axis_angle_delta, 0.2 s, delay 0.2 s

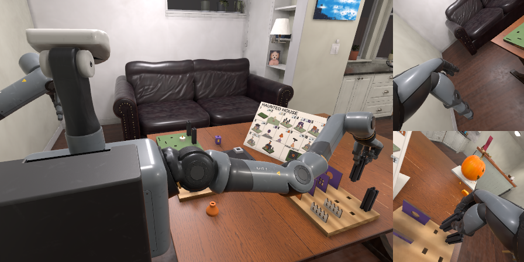R 121 -942 209, 0 -5 -100, 5 -100 5, 19, tips 17 29 123, 25 65 124, 6 65 124, -13 42 57. L 582 167 372, 0 0 -100, -100 0 0, 96, tips 17 13 122, 29 -106 123, 6 -107 125, -18 -107 121. Base. Camera -373 -86 673, 86 -29 -42, -31 -95 1

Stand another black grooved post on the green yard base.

right position: 6.4 5.5 1.8; rotation: -0.02 0.01 1.00 11.9; gripper: 0.4; thumb: 0.4 3.4 -1.4; index: -0.1 -1.8 -0.6; middle: 0.0 -1.7 -0.7; ring: 0.0 -0.1 0.1
left position: 0.0 0.0 0.0
base: 0.0 0.0 0.0
